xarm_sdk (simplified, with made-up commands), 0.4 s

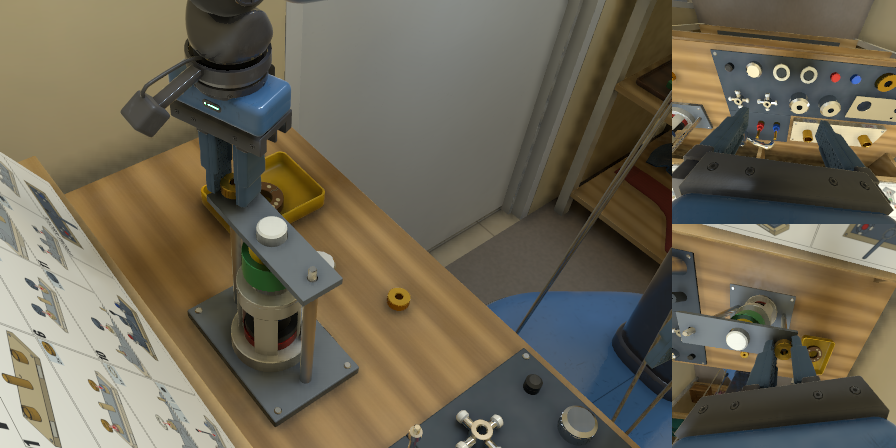R 693 -170 199, 0 0 -100, 45 -89 0, 23. L 467 221 184, 28 0 -96, 0 100 0, 94. Base. Camera 916 297 703, -41 -54 -73, -84 54 6
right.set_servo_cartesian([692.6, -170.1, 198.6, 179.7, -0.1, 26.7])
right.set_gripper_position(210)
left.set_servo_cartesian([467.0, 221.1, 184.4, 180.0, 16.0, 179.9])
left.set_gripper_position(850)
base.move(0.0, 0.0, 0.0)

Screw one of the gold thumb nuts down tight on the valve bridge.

right.set_servo_cartesian([691.9, -170.5, 198.8, 179.7, -0.1, 16.7])
right.set_gripper_position(345)
left.set_servo_cartesian([466.9, 221.2, 184.4, 180.0, 16.0, 179.9])
base.move(-0.1, 0.0, 0.0)
